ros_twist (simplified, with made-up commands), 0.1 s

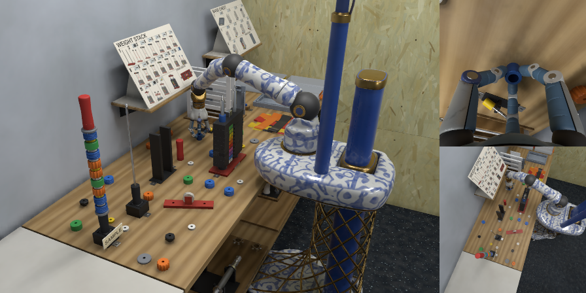R 622 -183 28, 0 0 -100, 100 0 0, 22, tips 0 -18 146, 17 10 146, -16 9 146. Base. Camera -309 1477 955, 39 -79 -46, -90 -44 0

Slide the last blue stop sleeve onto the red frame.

twist: {linear: {x: -0.007, y: -0.005, z: 0.066}, angular: {x: 0.00, y: 0.00, z: 0.00}}
gripper: {position: 0.007}
thumb: {thumb_x: 0.000, thumb_y: 0.000, thumb_z: 0.000}
index: {index_x: 0.000, index_y: 0.000, index_z: 0.000}
middle: {middle_x: 0.000, middle_y: 0.000, middle_z: 0.000}
cmd_vel: {linear: {x: 0.000, y: 0.000}, angular: {z: 0.00}}
